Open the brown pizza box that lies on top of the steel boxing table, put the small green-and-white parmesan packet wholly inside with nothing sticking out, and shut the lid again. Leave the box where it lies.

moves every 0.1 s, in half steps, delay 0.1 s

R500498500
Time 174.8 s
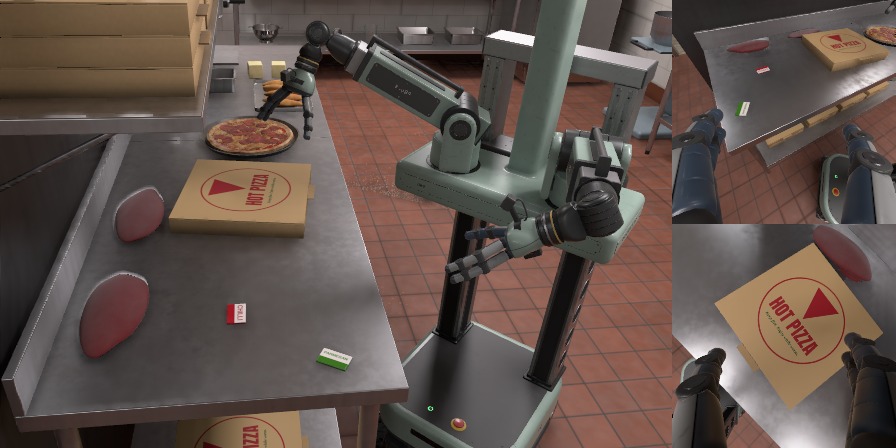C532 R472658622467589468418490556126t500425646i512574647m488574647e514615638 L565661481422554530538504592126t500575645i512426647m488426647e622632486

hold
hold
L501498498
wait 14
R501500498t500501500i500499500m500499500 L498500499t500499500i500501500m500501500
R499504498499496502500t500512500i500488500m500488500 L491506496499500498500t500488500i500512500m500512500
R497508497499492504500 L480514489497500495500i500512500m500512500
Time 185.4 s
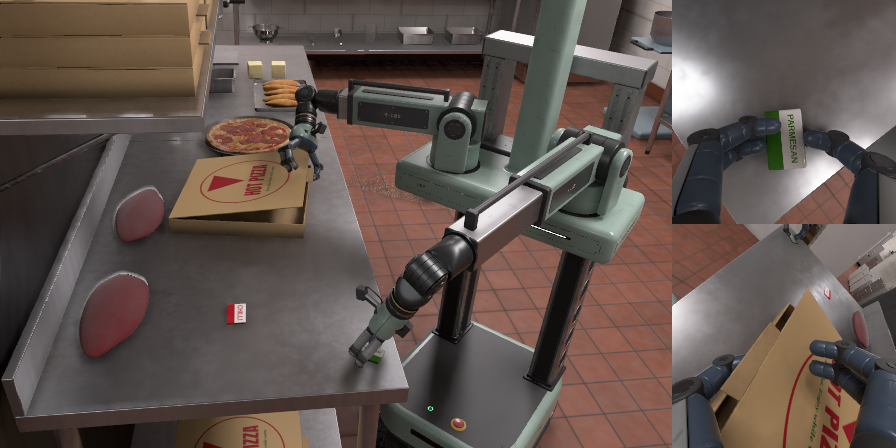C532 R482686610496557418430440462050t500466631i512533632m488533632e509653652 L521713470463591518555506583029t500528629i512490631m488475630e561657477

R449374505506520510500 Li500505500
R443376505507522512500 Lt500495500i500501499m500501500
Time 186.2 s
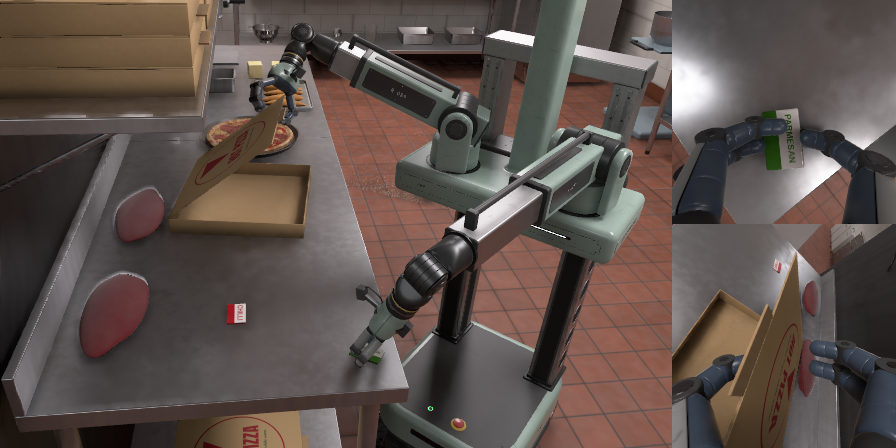C532 R460647613466564431429434474049t500466630i512533632m488533632e504619650 L521713470463591518555506583022t500524630i512495629m488474630e561657477

R400408502514536516500 L501492498
R394418501516538517500 L501482498
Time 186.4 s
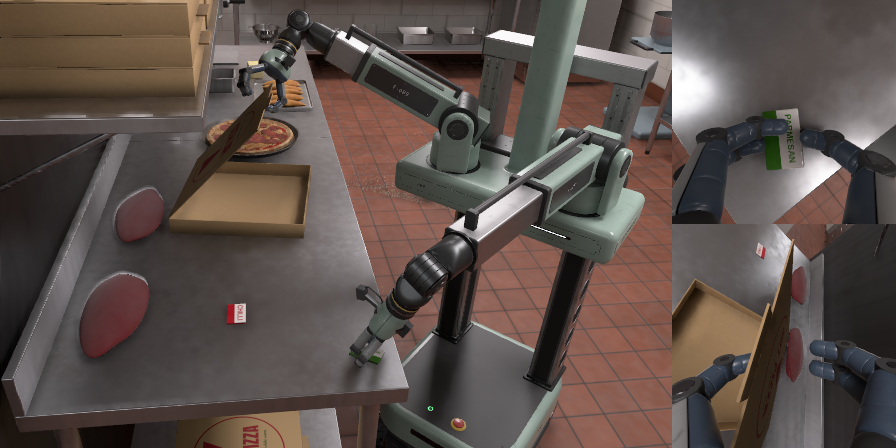C532 R452639614457565437430432478049t500466631i512533632m488533632e501611647 L521713470463591518555506583022t500524630i512496629m488474630e561657477

R390434500516540517500 L500470500i500499501
R393448498516538517500 L500464500t500498499m500505499
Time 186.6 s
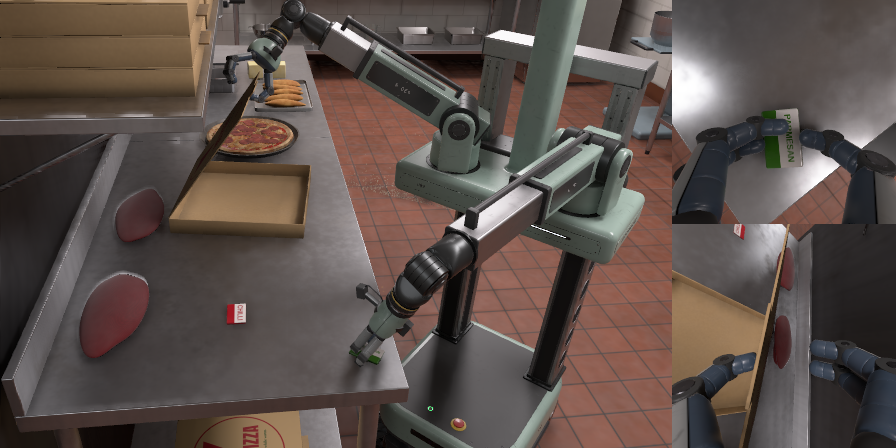C532 R442632614448566446431430482050t500466631i512533632m488533632e497605644 L521712470463591519555506583022t500524629i512496629m488473631e561656477

R405464498515534514500 L500462500i500498501
R424476498511528511500 L500464500
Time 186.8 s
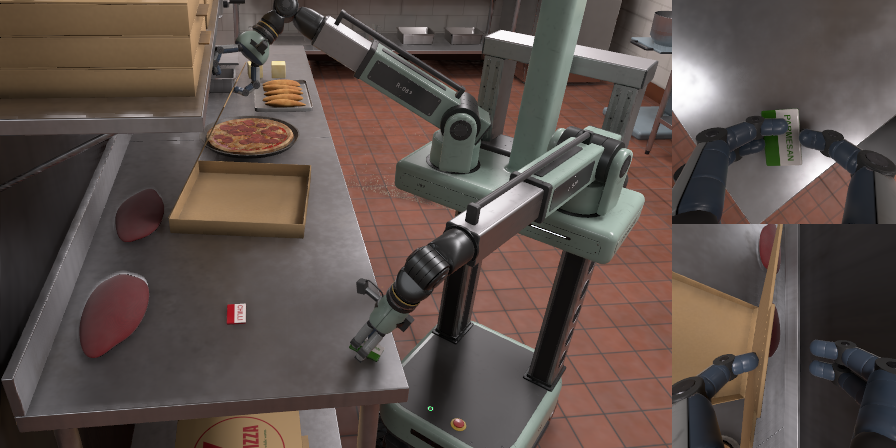C532 R433628614440566455432428486050t500466631i512533632m488533632e493600640 L521709470463591519555506583022t500524629i512495629m488474631e561653477

R444486500510522509500 L500474500
R461490500506516508500
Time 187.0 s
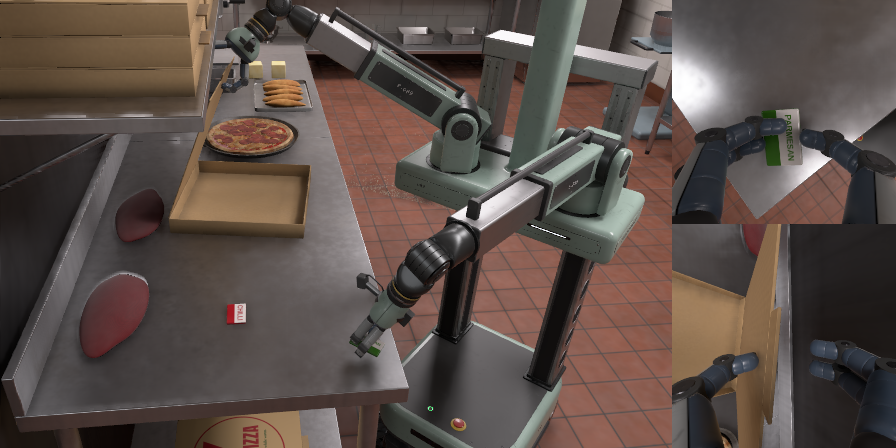C532 R426626614434565462433426489050t500466631i512533632m488533632e489598636 L521706470463591519555506583023t500524629i512494630m488474631e561651477

R478494498505510505500
hold
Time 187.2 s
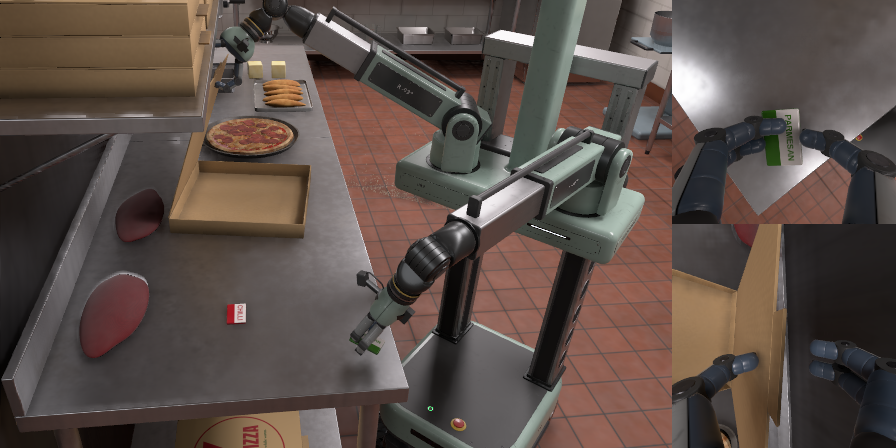C532 R423626615432565466434425491050t500466631i512533632m488533632e487598634 L521705470463591519555506583023t500524629i512494630m488474631e561650477

R498498499
hold
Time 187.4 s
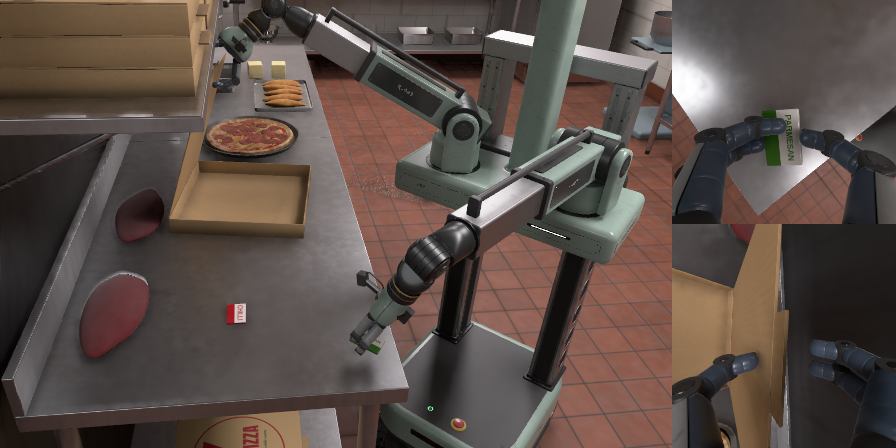C532 R422625615431564468434425491050t500466631i512533632m488533632e487598633 L521705470463591519555505583023t500524629i512494630m488474631e561649477

hold
L500490500
L497482503
L488468513500502500500
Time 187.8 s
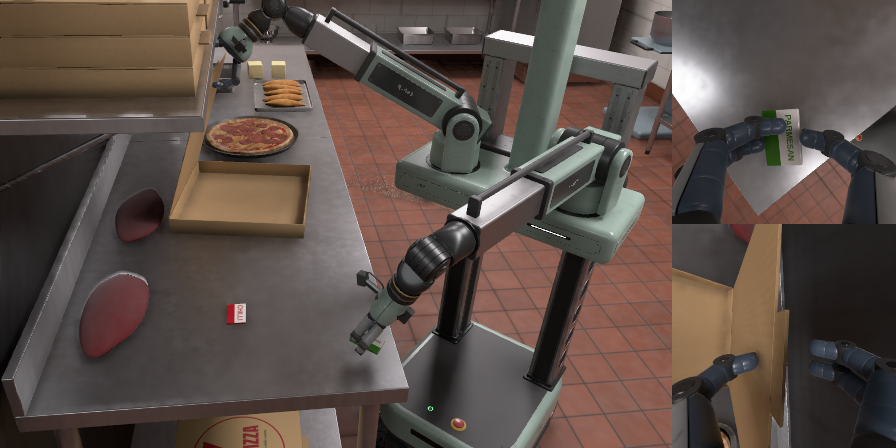C532 R422625615431564468435425491050t500466631i512533632m488533632e487598633 L521705470463591519555505583023t500524629i512494630m488474631e561649477

L476458529
L458450549
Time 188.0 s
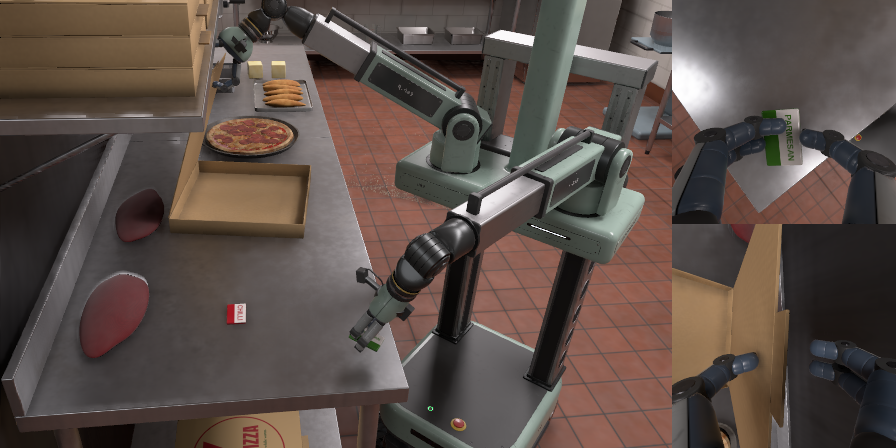C532 R422625615431564468435425491050t500466631i512533632m488533632e487598633 L520703471463591519555505583023t500524629i512494630m488474631e560648477

L443450568501502498500
L429452587499502498500
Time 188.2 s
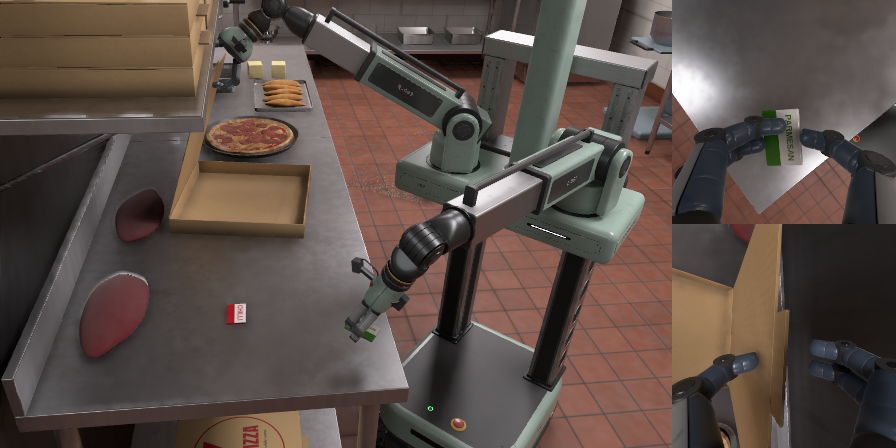C532 R422625615431564468435425491050t500466631i512533632m488533632e487598633 L517699474463591519556505583023t500524629i512494630m488474631e558644480

L422458599499502496500
L421466609
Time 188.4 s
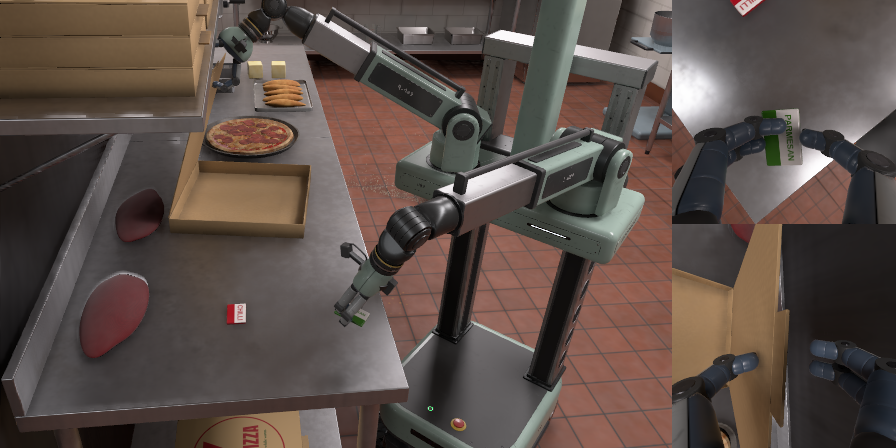C532 R422625615431564468435425491050t500466631i512533632m488533632e487598633 L512695481464591519556505583023t500524629i512494630m488474631e553641486

L420470613501502498500
L424478616
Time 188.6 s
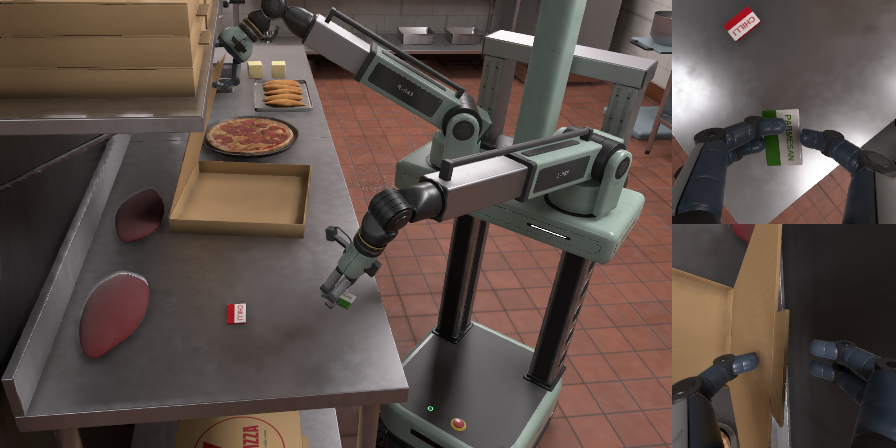C532 R422625615431564468435425491050t500466631i512533632m488533632e487598633 L505691490465592519556505582023t500524629i512494630m488474631e546638493

L427482617499502498500
L431486620
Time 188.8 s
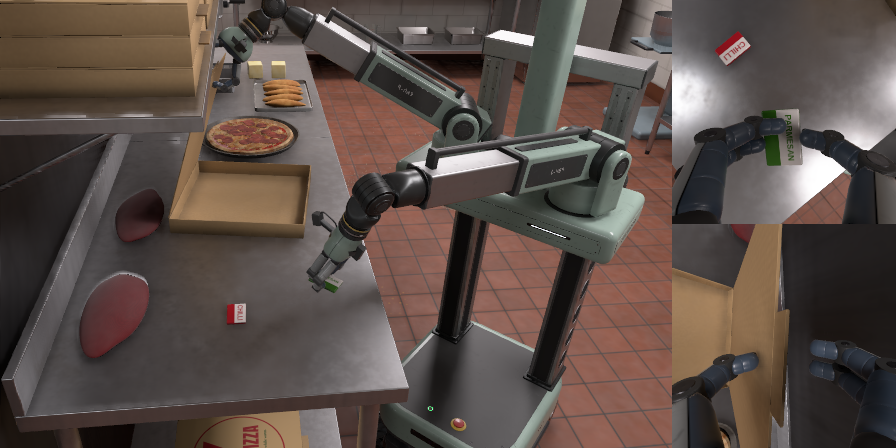C532 R422625615431564468435425491050t500466631i512533632m488533632e487598633 L498690500466592519557504582023t500524629i512494630m488474631e540636502

L432488623
L436492626
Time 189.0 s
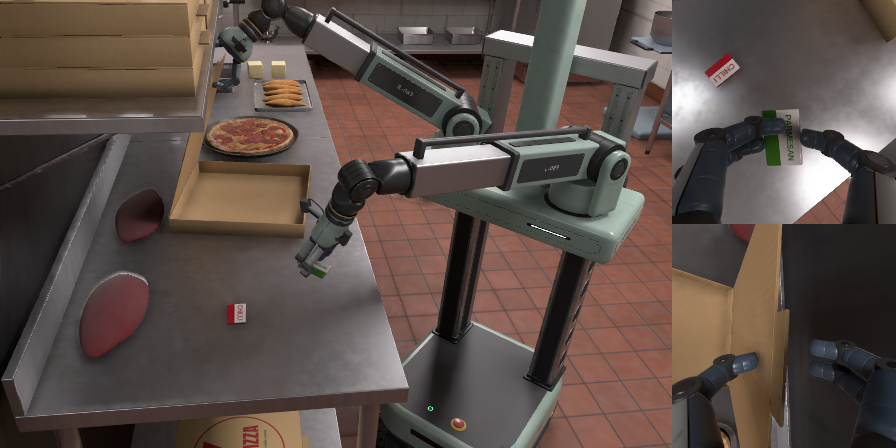C532 R422625615431564468435425491050t500466631i512533632m488533632e487598633 L492688510466592518557504582023t500524629i512494630m488474631e535635510

L439496627
L443500630
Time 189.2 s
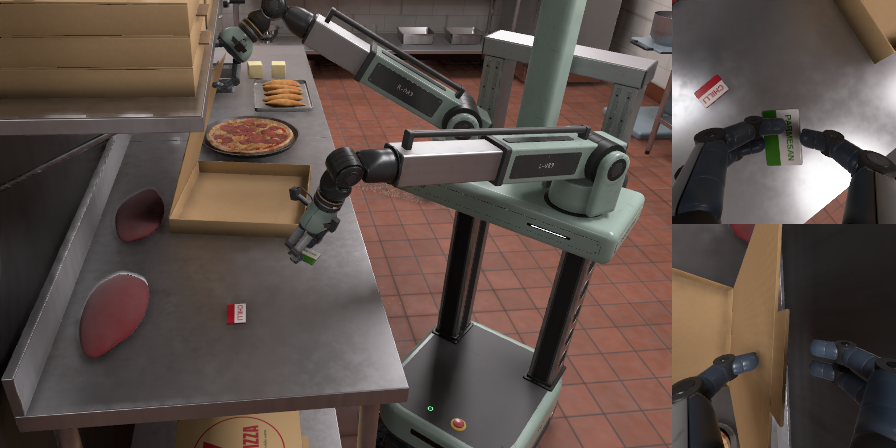C532 R422625615431564468435425491050t500466631i512533632m488533632e487598633 L487688521467593518557505582023t500524629i512494630m488474631e530634520

L447504631500498500500
L451508632
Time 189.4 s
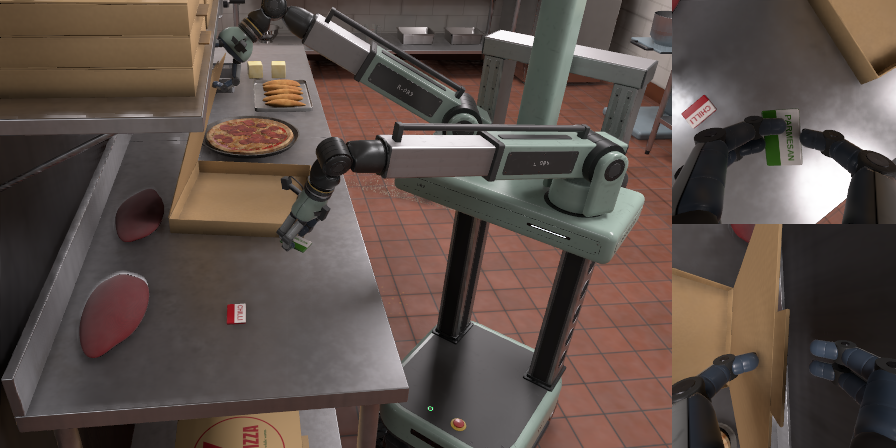C532 R422625615431564468435425491050t500466631i512533632m488533632e487598633 L482688532467593518557505582023t500524629i512494630m488474631e526634529

L453510630501496502500
L457514631501496502500
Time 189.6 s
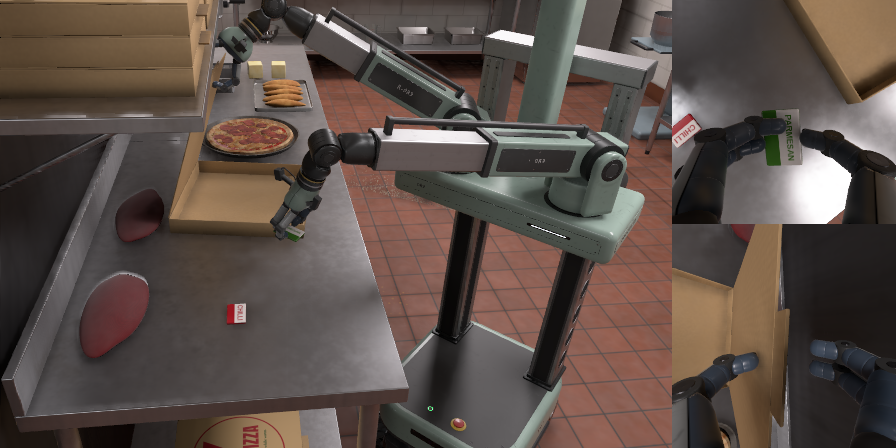C532 R422626615431564468435425491050t500466631i512533632m488533632e487598633 L477688543467593518557505582023t500524629i512494630m488474631e522635539

L459516632501494502500
L463520633501494502500
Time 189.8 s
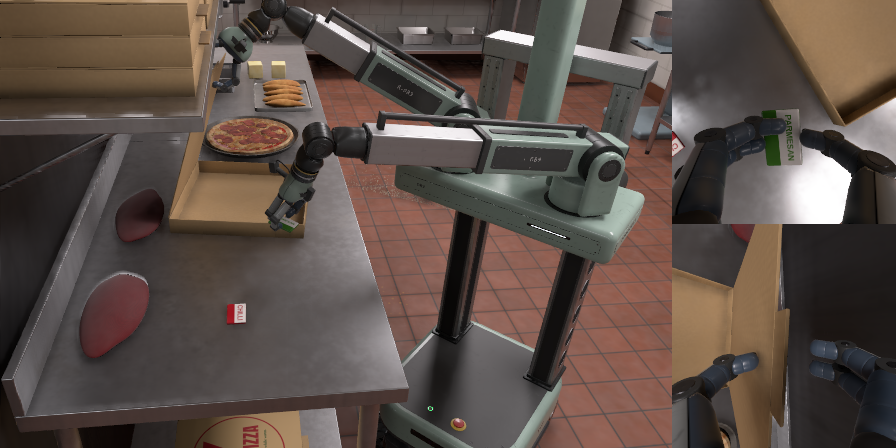C532 R422626615431564468435425491050t500466631i512533632m488533632e487598633 L473690554466592518556505583023t500524629i512494630m488474631e519636548

L465526633501494504500
L469532632503494505500
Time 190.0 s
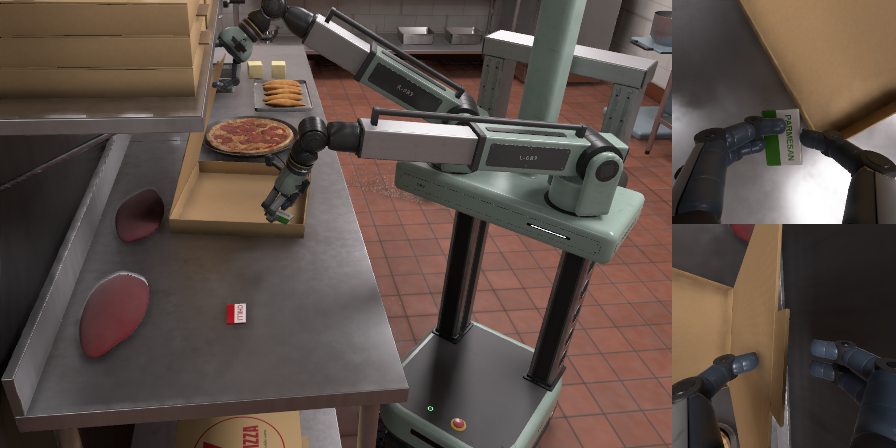C532 R422626615431564468435425491050t500466631i512533632m488533632e487598633 L470691566465592517554505584023t500524629i512494630m488474631e516637558

L469538631503492505500
L474544621503492505500
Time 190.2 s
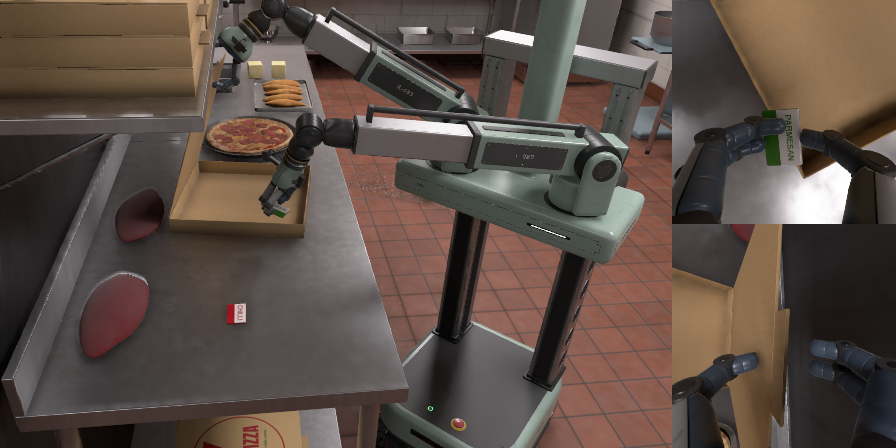C532 R422626615431564468435425491050t500466631i512533632m488533632e487598633 L467694577464592517553505585023t500524629i512494630m488474631e514640568

L477550610501492504500
L483552587501492504500
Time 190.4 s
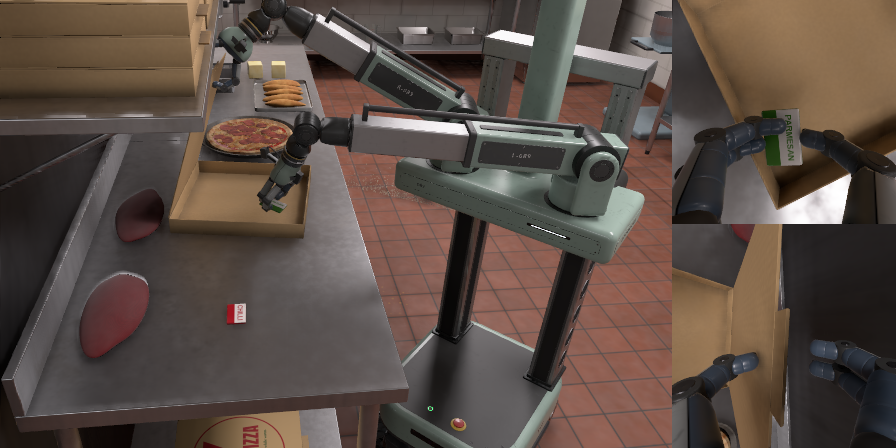C532 R422626615431564468435425491050t500466631i512533632m488533632e487598633 L465698588463591517550505586023t500524629i512494630m488474631e513643577

L489548565
L494540540501496502500
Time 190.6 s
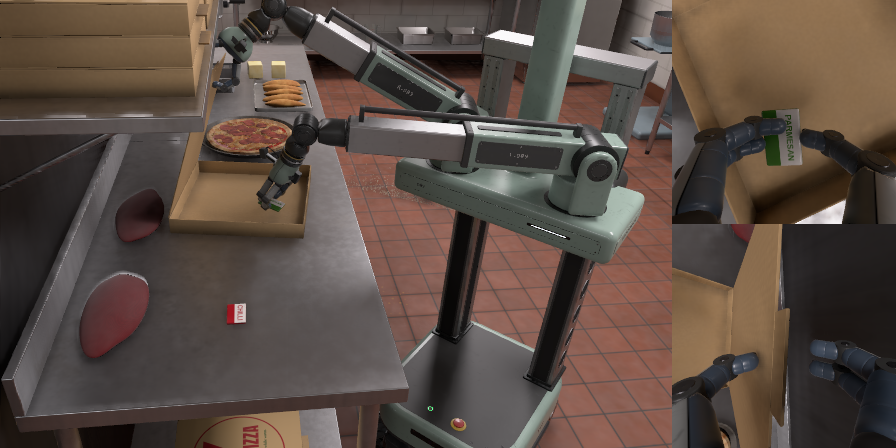C532 R422626615431564468435425491050t500466631i512533632m488533632e487598633 L463702596461591516548506587023t500524629i512494630m488474631e512647585

L498530522501498502500
L500518506
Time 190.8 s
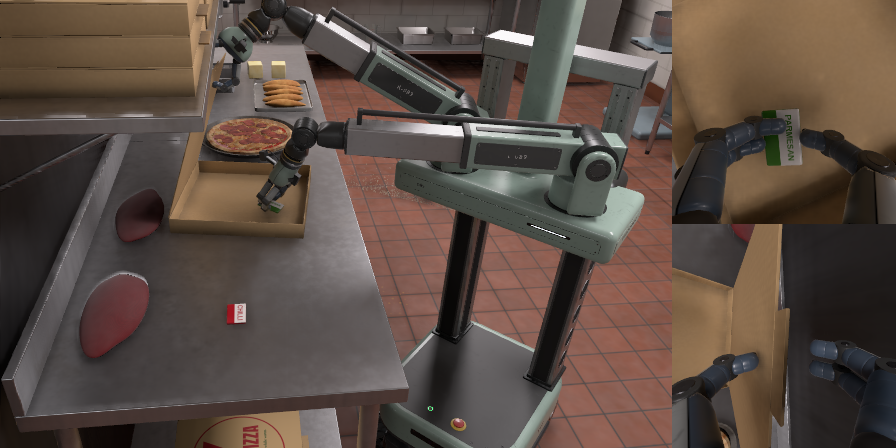C532 R422626615431564468435425491050t500466631i512533632m488533632e487598633 L462706601460591515547506588023t500524629i512494630m488474631e511651589

hold
hold
